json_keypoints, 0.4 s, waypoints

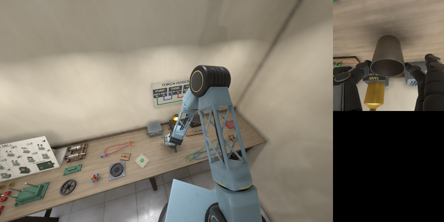R 555 312 908, 44 15 -88, -33 94 0, 85, tips 0 -57 176, 30 103 173, 0 51 178, -30 97 176. Base. Head 15 45. Camera 19 225 1828, 68 19 -71, 27 -96 0
{"arm": {"points": [501.6, 293.3, 1013.7, 571.9, 262.5, 907.7, 537.5, 361.3, 907.8], "thumb": [0.0, -56.8, 176.0], "index": [30.3, 103.0, 173.0], "middle": [0.0, 51.1, 178.0], "ring": [-30.3, 96.9, 175.9]}, "base": [0.0, 0.0, 0.000], "head": [0.269, 0.785]}

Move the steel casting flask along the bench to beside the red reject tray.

{"arm": {"points": [501.3, 292.6, 1037.6, 569.2, 268.6, 931.6, 539.6, 353.7, 931.6], "thumb": [0.0, -51.2, 175.2], "index": [30.3, 102.7, 173.2], "middle": [0.0, 41.3, 177.0], "ring": [-30.3, 96.5, 176.1]}, "base": [0.3, 0.0, 0.000]}
